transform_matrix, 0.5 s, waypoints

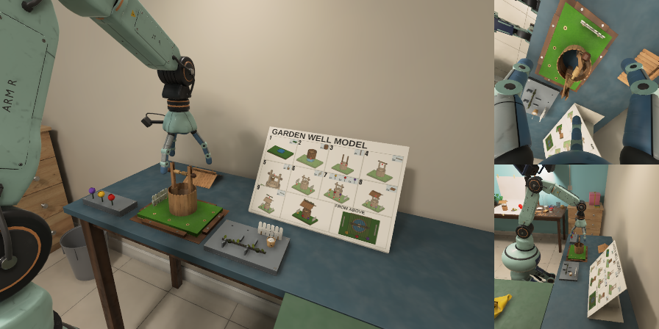R 424 12 185, 0 0 -100, 100 -5 0, 142, tips 0 -78 148, 69 40 147, -69 40 147. Base. Camera -148 -398 454, 87 31 -37, 35 -94 4
matrix: 0.046 0.999 0.001 0.424 0.999 -0.046 0.002 0.012 0.002 0.001 -1.000 0.185; gripper: 0.142; thumb: 0.000 -0.078 0.148; index: 0.069 0.040 0.147; middle: -0.069 0.040 0.147
base: 0.000 0.000 0.000

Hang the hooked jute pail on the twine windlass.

matrix: -0.011 0.998 0.063 0.427 0.998 0.015 -0.067 0.001 -0.068 0.062 -0.996 0.188; gripper: 0.123; thumb: 0.000 -0.070 0.147; index: 0.061 0.035 0.147; middle: -0.060 0.035 0.146
